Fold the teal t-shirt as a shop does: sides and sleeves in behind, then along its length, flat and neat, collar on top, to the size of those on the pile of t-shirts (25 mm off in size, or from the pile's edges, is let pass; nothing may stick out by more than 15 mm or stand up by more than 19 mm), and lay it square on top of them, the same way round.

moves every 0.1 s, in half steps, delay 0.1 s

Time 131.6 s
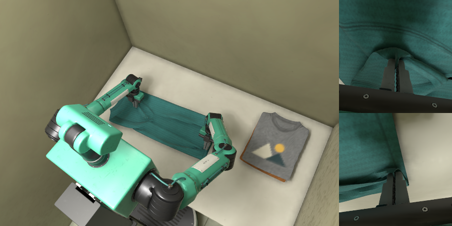C563 R489942403474586456586500450002e509834357 L384939478486596476586500450004e335857423

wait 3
L500498497
hold
R500498500498500501500 L501498502498500501500
R500498500497500502500 L504500505497500502500
R500500503495500504500 L506502508495500504500
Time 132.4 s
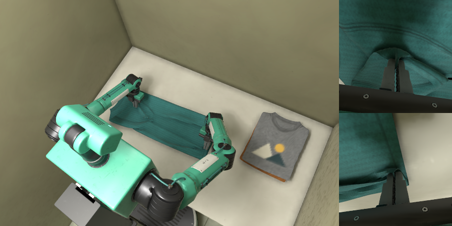C563 R489942404474585455586500450002e508834357 L384939479485596475586500450004e335857423

R501500504494500502500 L505502511495500504500
R500498503494500502500 L504502509495500504500
R500498500495498504500 L503500508495500504500
R497498500 L502498503
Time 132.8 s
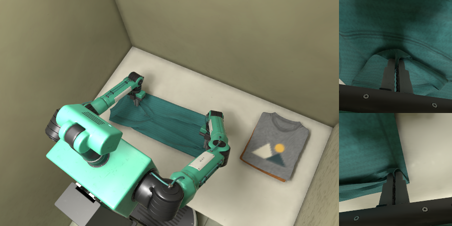C563 R489943405472582451586500450002e503836361 L385940481483594471586500450004e341856427

hold
hold
hold
hold
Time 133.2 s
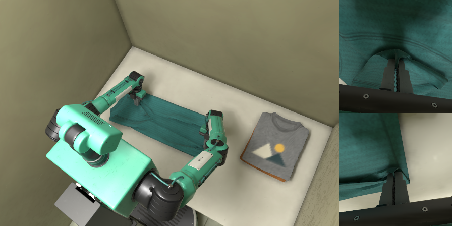C563 R489943405471582450587500450002e501836362 L385940482482594471586500450004e342855428

hold
R500498497
R500498497500500500538 L500498497500500500540
hold
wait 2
